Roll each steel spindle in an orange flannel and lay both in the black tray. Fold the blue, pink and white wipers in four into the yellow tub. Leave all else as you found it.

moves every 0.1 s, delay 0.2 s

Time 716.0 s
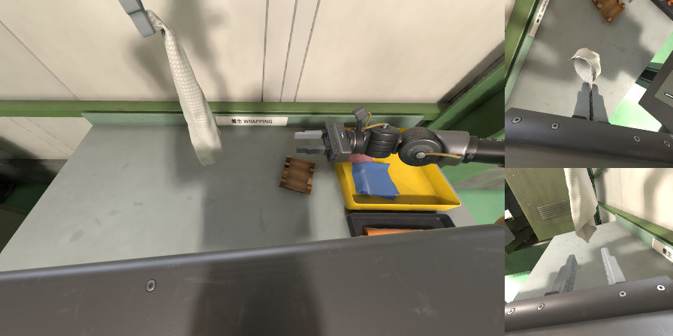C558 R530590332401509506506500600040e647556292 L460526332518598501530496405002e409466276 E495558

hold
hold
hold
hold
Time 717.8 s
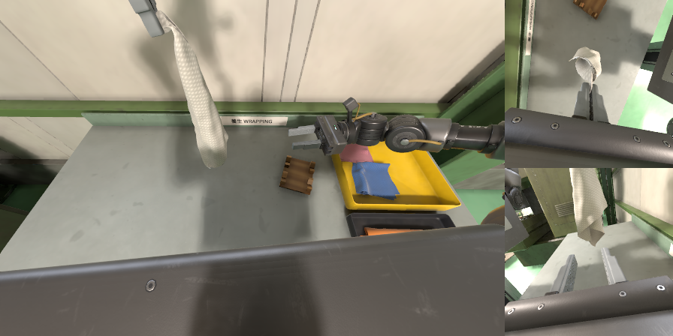C558 R527588334401507489489501599040e642555301 L465526332517598495499495400002e415464277 E495558

R494498504499492501500 L507500499500515500500
R494497503499491501500 L507499499500515500500
R494498503500491501500 L507500499500516500500
R494498503500492501500 L507500499500516500500
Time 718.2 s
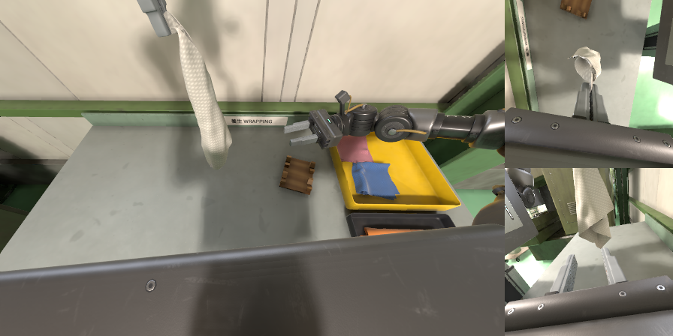C558 R524587335403506476476501597040e637555307 L468526332515598491476495403002e420463277 E495558

R494498504500492501500 L507500499500515500500
R494497504500491500500 L507500499500515500500
R494497504500491500500 L507500498500515499500
R494497503499492501500 L507500498500515499500
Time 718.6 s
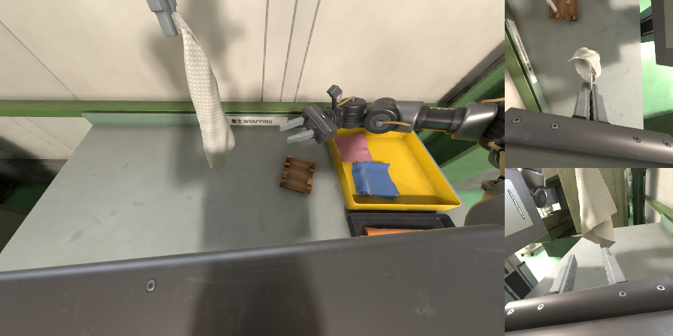C558 R522586337407504464464501593040e631556313 L470526331513598488455495411002e426462276 E495558

R494498503499492501500 L507500499500515500500
R495498503500492501500 L507499499500516500500
R495498504500491501500 L508499499500516500500
R495498504500491501500 L507500499500515500500
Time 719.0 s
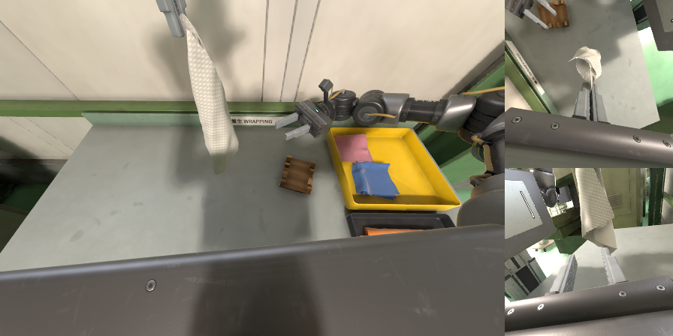C558 R519585338412503453453502588040e625556319 L474526331511598486437495423002e431462276 E495558

R494497504500492501500 L507500499500515500500
R495497504500492501500 L506500499500515500500
R495498503499491500500 L507500499500516500500
R495498503499491500500 L508500499500516500500
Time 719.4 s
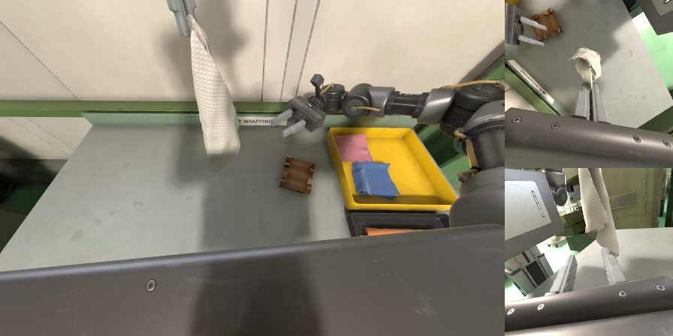C558 R517584340419502442442501581040e617556325 L477526330507598484421495439002e437461275 E495558

R495497504500492501500 L507500499500515500500
R495497504500492501500 L507499499500515500500
R495498503500492501500 L506499499500514500500
R495499503500493501500 L506500499500512500500
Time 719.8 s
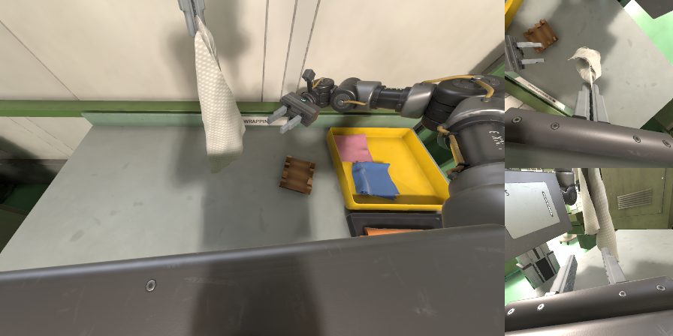C558 R515583342427501432432501573040e610557329 L480526330503598482409495459002e442461274 E495558

R496499503500495500500 L505500499500510500500
R498499502500496500500 L503500499500507500500
L501500499500504499500
hold
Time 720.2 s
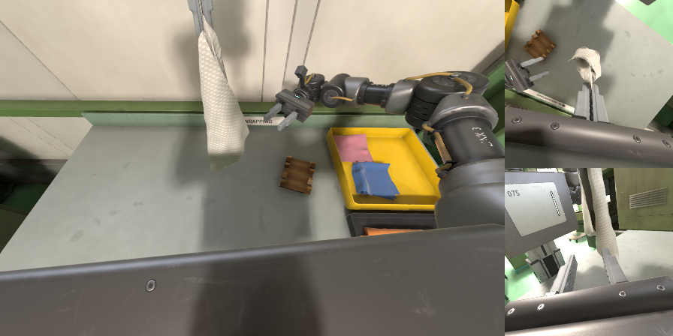C558 R514583343434500425425500566040e603557333 L482526330499598482403495476002e446461273 E495558

L500500500
hold
hold
hold
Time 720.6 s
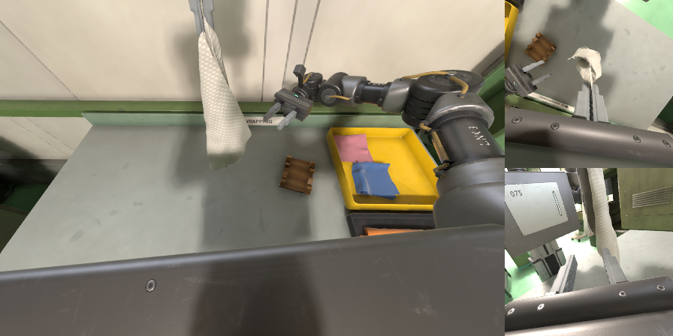C558 R513583344435500424424500565040e601557334 L483526330500598482402496479002e446461274 E495558

hold
hold
hold
hold
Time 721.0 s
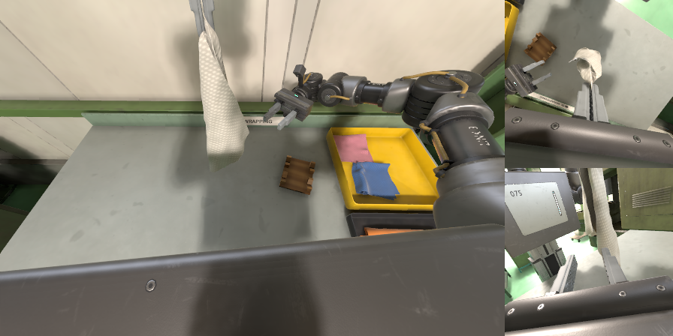C558 R513583343435500424424500565040e601557333 L483526330500598482402496479002e446461274 E495558

hold
hold
hold
hold
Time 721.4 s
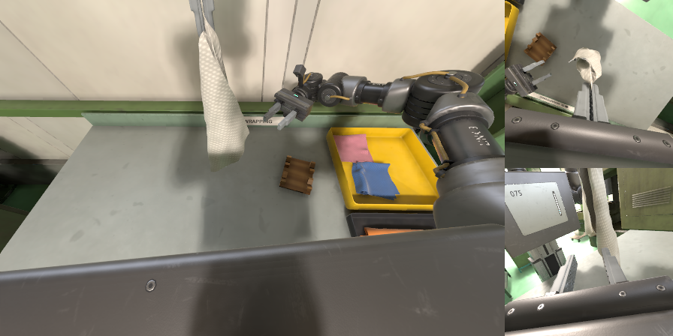C558 R513583343435500424424500565040e601557333 L483526330500598482402496479002e446461274 E495558

hold
R499499499500500500497
R496498498500498500500
R492497495500496500500
R488496493499494500500
